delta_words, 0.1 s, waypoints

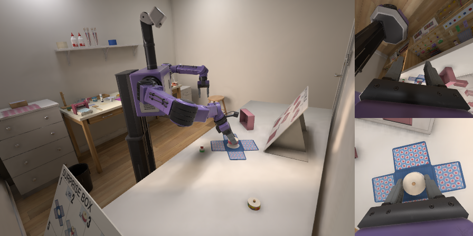R 269 511 878, 49 87 -6, -13 0 -99, 54. L 182 392 1409, -5 90 -42, 99 0 -10, 56. Camera 552, -3 37 93, 100 9 0

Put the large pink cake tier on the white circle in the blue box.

R down 16 tipaway 0 close 4 L right 0
